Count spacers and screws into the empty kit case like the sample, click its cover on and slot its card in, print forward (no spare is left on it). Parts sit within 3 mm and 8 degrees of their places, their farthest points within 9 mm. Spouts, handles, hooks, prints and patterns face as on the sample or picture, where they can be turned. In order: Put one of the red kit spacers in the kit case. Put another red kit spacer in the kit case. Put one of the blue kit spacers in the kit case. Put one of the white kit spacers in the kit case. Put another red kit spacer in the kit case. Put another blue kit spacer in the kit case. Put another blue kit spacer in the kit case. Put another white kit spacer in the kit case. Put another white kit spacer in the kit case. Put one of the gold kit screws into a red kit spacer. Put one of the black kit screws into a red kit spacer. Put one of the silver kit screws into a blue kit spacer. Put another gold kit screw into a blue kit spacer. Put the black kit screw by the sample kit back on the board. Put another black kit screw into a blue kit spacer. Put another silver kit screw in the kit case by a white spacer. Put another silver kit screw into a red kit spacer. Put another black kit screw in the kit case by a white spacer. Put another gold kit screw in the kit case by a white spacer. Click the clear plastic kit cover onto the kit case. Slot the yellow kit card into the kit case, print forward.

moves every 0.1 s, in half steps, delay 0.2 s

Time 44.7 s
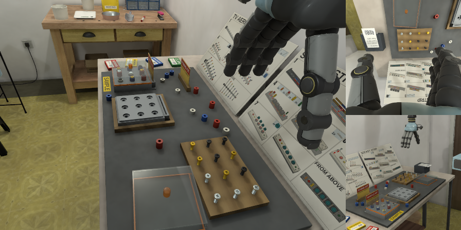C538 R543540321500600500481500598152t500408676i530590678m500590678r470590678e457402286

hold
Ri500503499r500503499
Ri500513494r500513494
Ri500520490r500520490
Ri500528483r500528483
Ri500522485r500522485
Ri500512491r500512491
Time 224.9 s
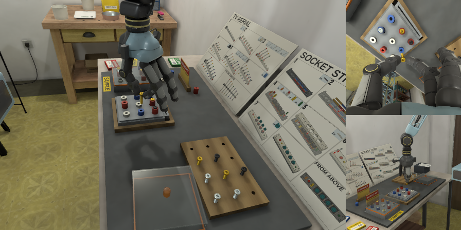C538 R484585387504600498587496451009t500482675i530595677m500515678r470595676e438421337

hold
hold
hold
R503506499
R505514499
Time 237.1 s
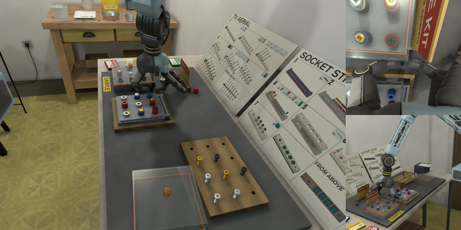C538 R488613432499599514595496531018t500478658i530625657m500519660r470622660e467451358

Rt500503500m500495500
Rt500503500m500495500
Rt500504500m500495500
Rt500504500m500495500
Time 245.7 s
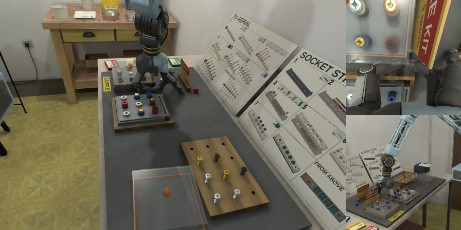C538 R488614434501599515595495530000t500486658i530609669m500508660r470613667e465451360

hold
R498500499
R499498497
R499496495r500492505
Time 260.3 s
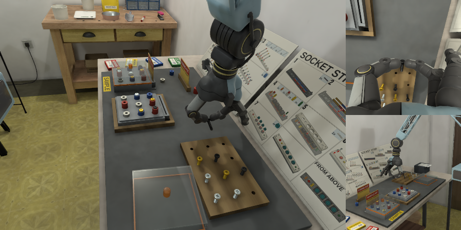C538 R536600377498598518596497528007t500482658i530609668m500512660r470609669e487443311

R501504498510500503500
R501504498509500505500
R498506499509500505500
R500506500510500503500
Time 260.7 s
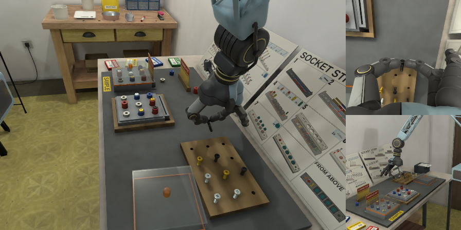C538 R536601377495597525596497528007t500482658i530609668m500512660r470610668e490445304

R501504498510500503500
R501504498510500503500
R501506498508500502500
R498506499510500503500
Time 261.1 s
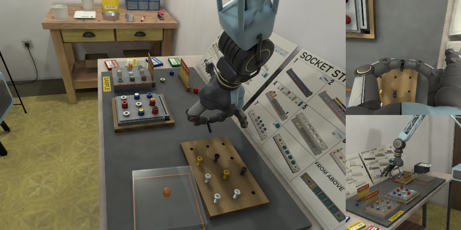C538 R536602377493595531596498528007t500482658i530609668m500512660r470610668e494448297

R498504499510500503500
R501506498510500503500
R501506498510500503500
R500504500510500503500
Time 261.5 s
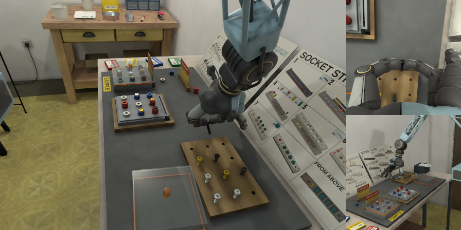C538 R536604377491592537596498528007t500482658i530609668m500512660r470610668e497452290

R499504497509500505500
R501506498509500505500
R501506498510500503500
R500506500510500503500
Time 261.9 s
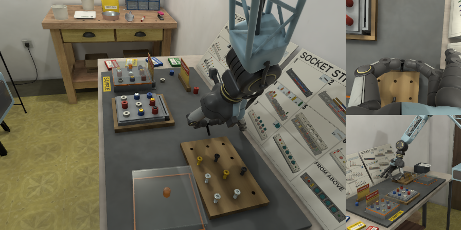C538 R536605377488590543596499528007t500482658i530609668m500512660r470610668e500456283

R500504500510500503500
R501504498510500503500
R500504496508500502500e513528461
R502502492506500501500e508522466
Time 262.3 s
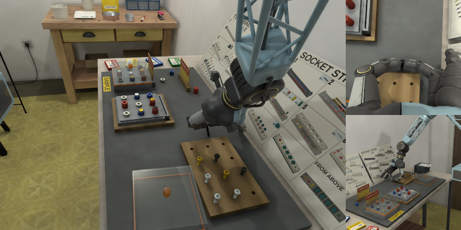C538 R536606377486586549596500528007t500482658i530609668m500512660r470610668e503462276

R503500488505500503500
R503498490
hold
hold
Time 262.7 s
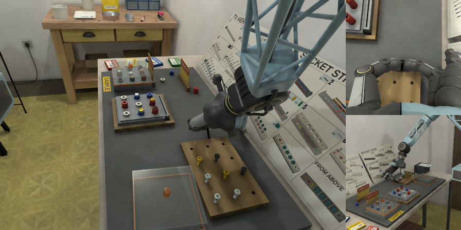C538 R536606375485584552596500528007t500482658i530609668m500512660r470610668e504465270

hold
R499500497497500498500
R500498496492500498500
R500496496490500497500
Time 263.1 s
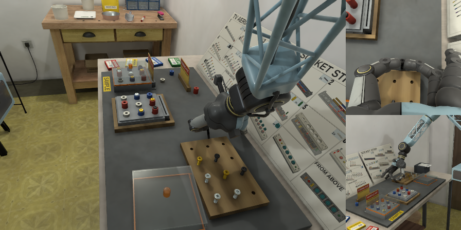C538 R537606375485585551596500528007t500482658i530609668m500512660r470610668e504464271

R502496497490500497500
R499498497490500497500
R501496498490500497500
R501496498490500497500
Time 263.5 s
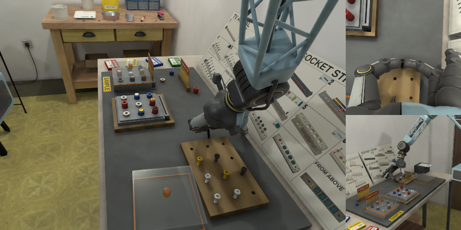C538 R537606374487588545596500528007t500482658i530609668m500512660r470610668e502459277

R501498498490500497500
R499498497490500497500
R499498497489498498500
R499498497489500498500
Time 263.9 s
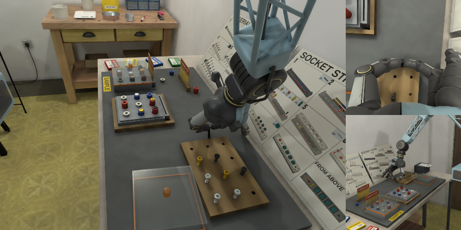C538 R537605373489591539596500528007t500482658i530609668m500512660r470610668e499455284

R501498498492500498500
R501498498492500498500
R501498498490500497500
R501498498490500497500
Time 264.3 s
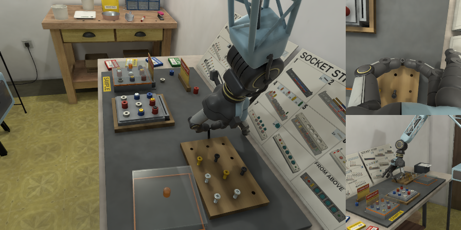C538 R537605372490594533596500528007t500482658i530609668m500512660r470610668e497452291

R499498497490500497500
R500500496490500497500
R501500498490500497500
R501498498490500497500
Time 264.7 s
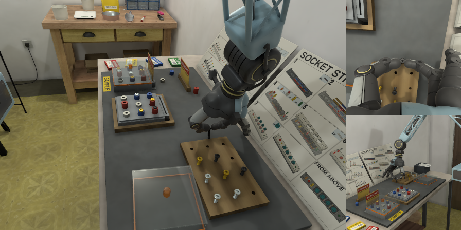C538 R537605372492596527596500528007t500482658i530609668m500512660r470610668e494449297

R500498496490500497500
R500498496490498497500
R499500497489500498500
R501500498489500498500
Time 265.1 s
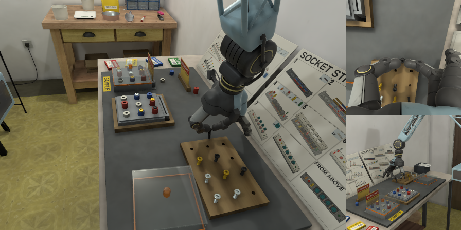C538 R538604371495598520596500528007t500482658i530609668m500512660r470610668e491447304

R501498498490500497500
R499498497490500497500
R500498496490500497500
R501500498492500498500
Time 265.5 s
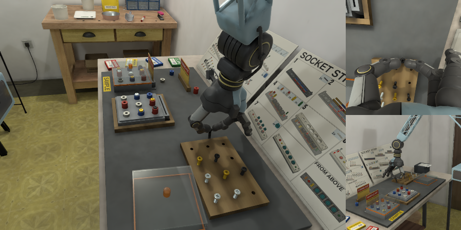C538 R538604370496599513596500528007t500482658i530609668m500512660r470610668e489445311

R501500498492500498500
R499500497490500497500
R499500497490500497500
R501500498490500497500
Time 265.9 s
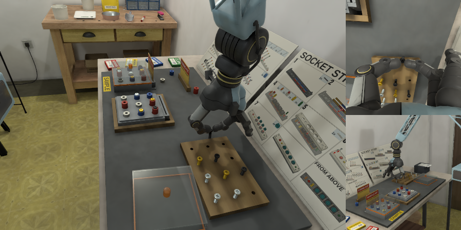C538 R538604370498600507596500528006t500482658i530609668m500512660r470610668e486445316

R502500497492500498500
R501500498494498499500
hold
R500500500498500499500
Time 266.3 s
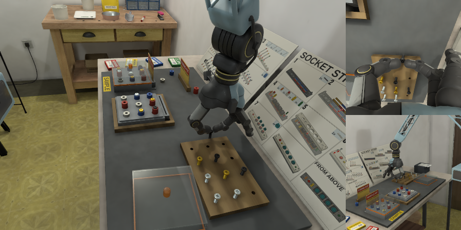C538 R538604369500600501596500528006t500482658i530609668m500512660r470610668e485444321

hold
hold
hold
R500488500
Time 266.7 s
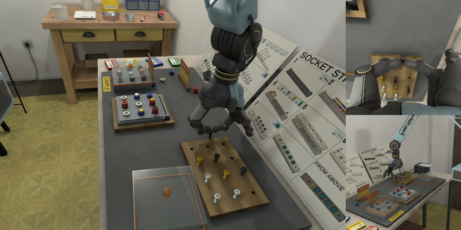C538 R538604369500600500596500528006t500482658i530609668m500512660r470610668e484444322

R499476497
R496468486501500498500
R492466474502502497500
R488478468502502497500
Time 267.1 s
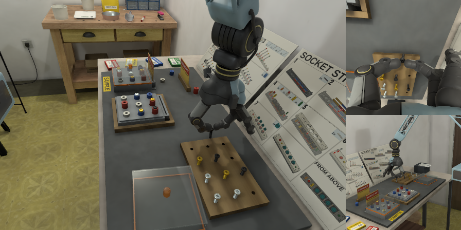C538 R538600368501600500596499528006t500482658i530609668m500512660r470610668e482441320

R488492468500500496500
R490502473499500497500
R492504482501500498500
R496506486
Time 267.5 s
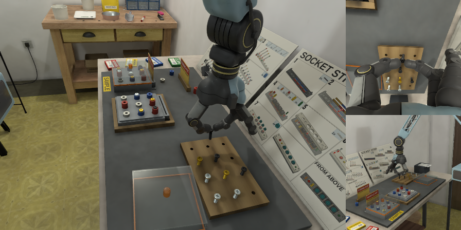C538 R536597362504600501596496527006t500482658i530609668m500512660r470610668e478437316

R500506493
hold
hold
R500500500
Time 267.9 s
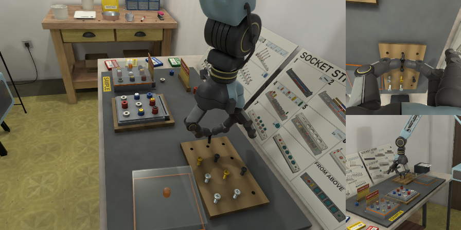C538 R535599360504600502596496528006t500482658i530609668m500512660r470610668e478437316

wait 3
R499506497t500503499i500499501m500496499r500498501
R498510496t500503498i500496502r500497502
R498512496i500494503r500495503
R498510499t500504498i500495503m500495498r500495503
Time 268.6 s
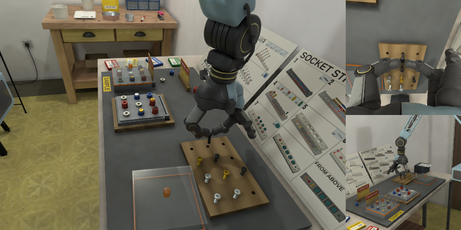C538 R535600359504600502596496527006t500482658i530609669m500512660r470609669e479437316

R500510500i500496503
R500508500i500496502r500496502
R500506500
Rt500503499r500496502
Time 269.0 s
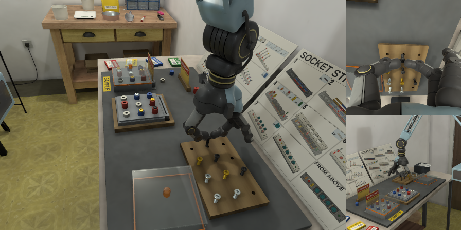C538 R535602359504600502596496527006t500483658i530603672m500512660r470604672e480438316

R500508500
hold
hold
R500498500
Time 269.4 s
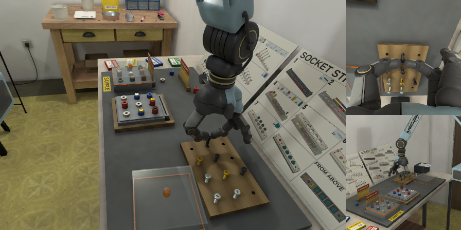C538 R535602359504600502596496527006t500483657i530600673m500512660r470600674e480438316

R498492499
R500492500
hold
hold
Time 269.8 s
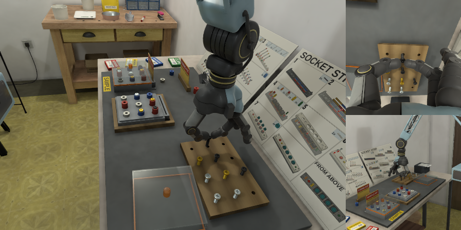C538 R535601359504600502596496527006t500483658i530600673m500512661r470600674e479438316

hold
hold
R503502499
R505504499
R505506499
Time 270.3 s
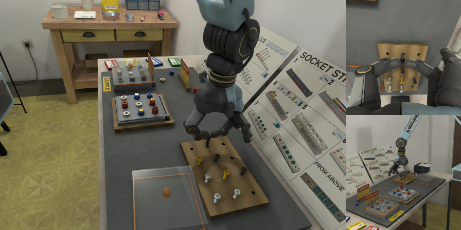C538 R535601359504600502596496527006t500483658i530600673m500512661r470600674e479438316

R503508499
hold
R500504500
R500502500
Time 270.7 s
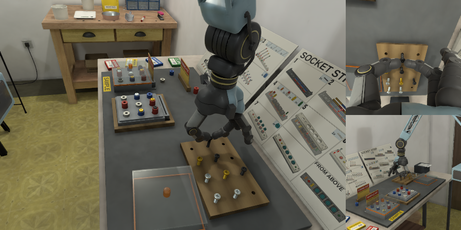C538 R536602359504600502596496527006t500483658i530600673m500512661r470600674e480439316

hold
hold
R499504502m500495497r500501500
R498508503i500502499r500502499
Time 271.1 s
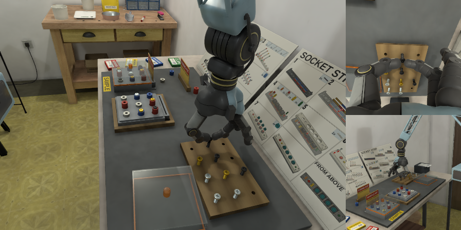C538 R536603359504600502596496527006t500483658i530600673m500512661r470600674e481439317

R499508502t500502499i500504498r500503498
R500506500i500505498r500504497
R500508500i500505498m500496498r500505497
R499510502t500502499i500502499m500497498r500503498
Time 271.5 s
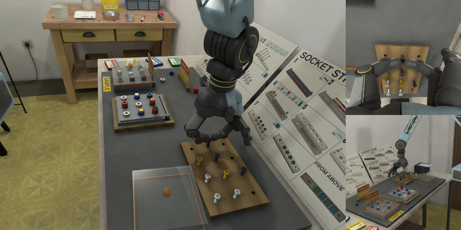C538 R536604359504600502596496527006t500482658i530604672m500512660r470603672e481440317

Rt500501500i500498501m500499500r500499501
Rt500499500i500497501m500501500r500497502
Rr500497502
Rt500498500m500502500
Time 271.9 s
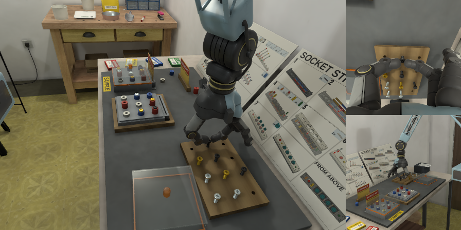C538 R536605360504600502596496527006t500482658i530604672m500512660r470604672e482441318

Rt500498500
Rt500496500m500504500
Rt500494500i500507496m500508500r500507496
Rt500492500i500513492m500510500r500514491
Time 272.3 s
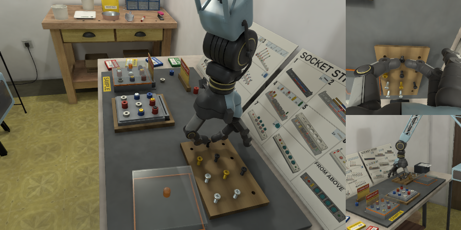C538 R536605360504600502596496527011t500480658i530603672m500514660r470603672e482441318

Rt500495500i500514491r500516489
Ri500513491r500514490
Ri500510493r500509493
Ri500506495r500506495
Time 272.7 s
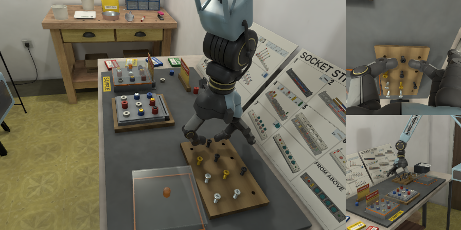C538 R536605360504600502596496527026t500474658i530618663m500523660r470619662e482441318

Ri500503497
Rt500501500
Ri500503497
Ri500504496
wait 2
R501490498i500505496
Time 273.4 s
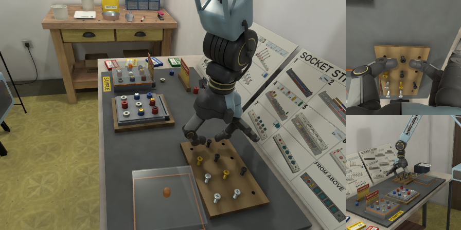C538 R536605360504600502596496527026t500474658i530622660m500524660r470624657e482441318

R501478498
R500464500i500503497
R500458500
R500460500
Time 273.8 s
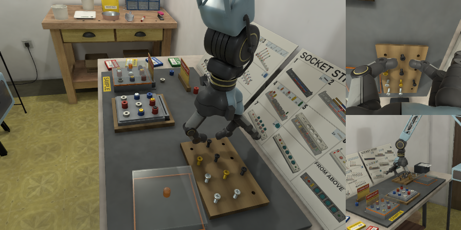C538 R536601360504600502596496527026t500474658i530625656m500524660r470624657e480438316

R498468499
R500476500
R500482500
R500488500
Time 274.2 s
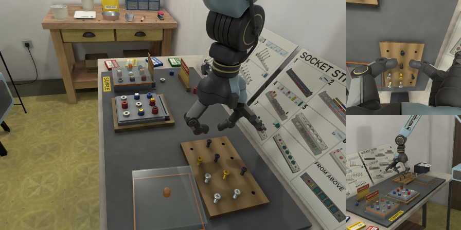C538 R536594360504600502596495527026t500474658i530625656m500524660r470624657e476434314

R500492500
hold
R501498498
hold
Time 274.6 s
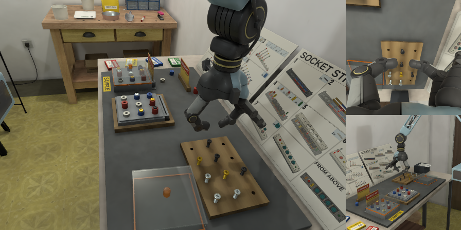C538 R536592360504600502596496527026t500474658i530625656m500524660r470624657e475433314

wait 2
Rt500492508m500508507
Rt500474518m500528518
Rt500449520m500551519
Rt500447512m500556510
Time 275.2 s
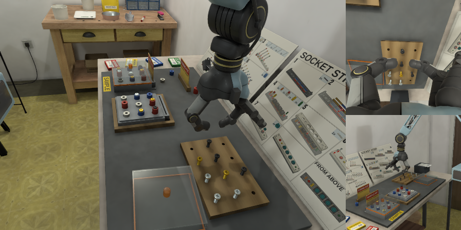C538 R536592359504600502596496527034t500471662i530625656m500528665r470624657e475433314

Rt500461502m500539500
Rt500475496m500519497
hold
hold
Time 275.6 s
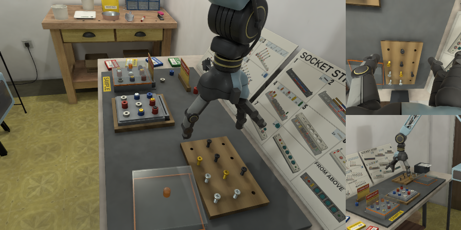C538 R536592359504600502596496527147t500417679i530625656m500587679r470624657e475433314

R507498492500498500500t500500499m500499500
R514498483500494500500t500505500m500495500
R523500472500484500500t500508500m500492500
R530500464501476498500t500509499m500490499
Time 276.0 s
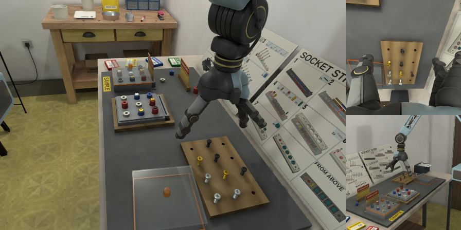C538 R537591358504600502596496529152t500409676i530625656m500589679r470624657e475434312

R538500455501472498500t500510499m500490499e523508451
R540500451500468500500t500509499m500490499e526512446
R541502449500468500500t500508500m500490500
R538502455500470500500t500506500m500490500
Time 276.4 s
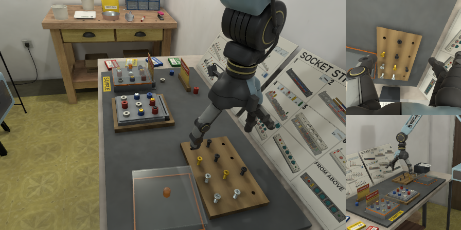C538 R544591350504600502589495546133t500420676i530625656m500577678r470624657e480435303

R529504461500474500500t500506500m500489500
R525508468500478500500t500507500m500488500
R521512475500484500500t500508500m500488500
R515512481500488500500t500508500m500489500
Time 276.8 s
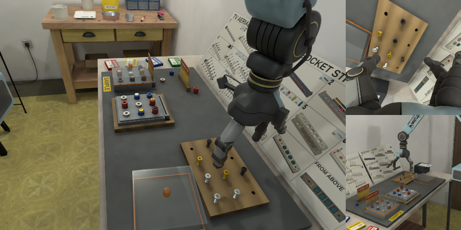C538 R551592341503600503576495564113t500428676i530625656m500564678r470624657e484439294

R510514487500490500500t500508500m500489500
R507514492t500509500m500489500
R505512496501498498500t500509500m500488500
R501508498t500510500m500488500
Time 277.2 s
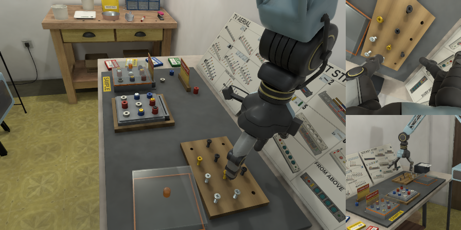C538 R554595337503600504570496571091t500436676i530625656m500550678r470624657e487441291

Rt500509500m500488500
R500502500t500509500m500488500
Rt500509500m500488500
Rt500511500m500488500
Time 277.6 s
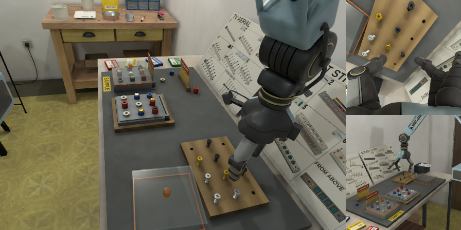C538 R555597337503600504570495572067t500446676i530625656m500536678r470624657e488442291

Rt500512500m500495500
Rt500512500m500495500
Rt500512499
Rt500512499
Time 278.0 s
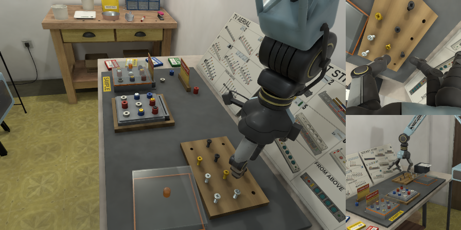C538 R555597337503600504570495572044t500458676i530625656m500525678r470624657e488442291

Rt500512500
Rt500502500i500497503m500495499r500499501
Rt500500501i500500501m500500501r500500499
Rt500502500m500501500
